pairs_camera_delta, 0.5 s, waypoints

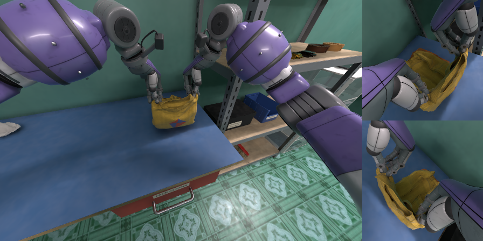R 46 -95 451, 8 89 46, -62 -32 72, 0, tips 15 46 121, 22 55 125, 4 54 125, -13 49 122. L -85 -70 421, 8 89 46, -11 46 -88, 0, tips 16 -47 121, 22 -57 126, 2 -54 124, -13 -50 122. Base. Head -14 41. Camera 1191, 0 -75 -66

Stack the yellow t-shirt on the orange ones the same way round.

R: position x=+0 y=+0 z=+0 thumb thumb_x=+5 thumb_y=+31 thumb_z=-20 index index_x=-2 index_y=-24 index_z=-12 middle middle_x=+1 middle_y=-10 middle_z=-6 ring ring_x=+0 ring_y=+0 ring_z=+0 | L: position x=+0 y=+0 z=+0 thumb thumb_x=+4 thumb_y=-32 thumb_z=-20 index index_x=-3 index_y=+25 index_z=-13 middle middle_x=+2 middle_y=+11 middle_z=-6 ring ring_x=+0 ring_y=+0 ring_z=+0 | base forward=+17 left=+0 turn_left=+0.0 | head pan=-0.1 tilt=+0.0
